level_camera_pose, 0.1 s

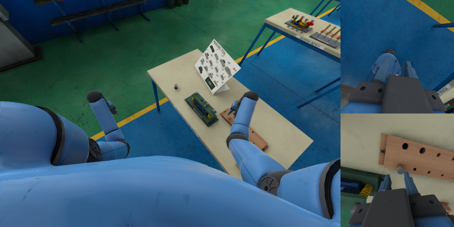R 479 776 404, -1 100 0, 84 0 -54, 37. L -413 731 371, 0 100 0, 65 0 76, 44. Base. Camera 875, 0 88 47, 100 0 0
R620694351499600500584500446037 L397683343500600500565500576044 B500500500

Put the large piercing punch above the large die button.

R623695350500600500586499448037
